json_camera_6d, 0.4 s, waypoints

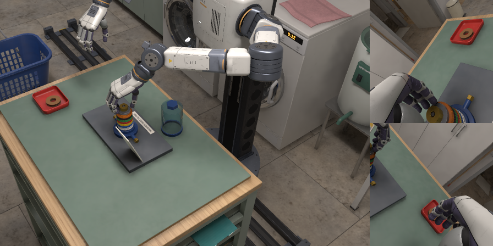R -314 -285 1582, -3 72 69, -56 57 -61, 66, tips 15 6 124, 21 87 125, 4 88 125, -12 88 122, -28 90 109. L -198 -59 1441, -3 71 70, 99 -8 12, 35, tips 15 -22 124, 21 -72 126, 4 -72 125, -13 -72 121, -28 -74 109. Base. Camera 2024, 3 -72 -70
{"right": {"position": [-0.314, -0.285, 1.582], "rotation": [0.830, 0.404, -0.385, -0.557, 0.565, -0.608], "gripper": 0.066, "thumb": [0.015, 0.006, 0.124], "index": [0.021, 0.087, 0.125], "middle": [0.004, 0.088, 0.125], "ring": [-0.012, 0.088, 0.122], "little": [-0.028, 0.090, 0.109]}, "left": {"position": [-0.198, -0.059, 1.441], "rotation": [-0.148, -0.696, 0.703, 0.989, -0.084, 0.124], "gripper": 0.035, "thumb": [0.015, -0.022, 0.124], "index": [0.021, -0.072, 0.126], "middle": [0.004, -0.072, 0.125], "ring": [-0.013, -0.072, 0.121], "little": [-0.028, -0.074, 0.109]}, "base": [0.000, 0.000, 0.000]}

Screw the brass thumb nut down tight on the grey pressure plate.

{"right": {"position": [-0.315, -0.284, 1.582], "rotation": [0.830, 0.404, -0.385, -0.557, 0.565, -0.608], "gripper": 0.066, "thumb": [0.015, 0.006, 0.124], "index": [0.021, 0.088, 0.125], "middle": [0.004, 0.088, 0.125], "ring": [-0.012, 0.087, 0.122], "little": [-0.027, 0.089, 0.109]}, "left": {"position": [-0.201, -0.059, 1.441], "rotation": [-0.799, -0.439, 0.412, 0.601, -0.547, 0.582], "gripper": 0.035, "thumb": [0.015, -0.022, 0.124], "index": [0.021, -0.072, 0.126], "middle": [0.004, -0.072, 0.125], "ring": [-0.013, -0.072, 0.121], "little": [-0.028, -0.074, 0.109]}, "base": [0.000, 0.000, 0.000]}
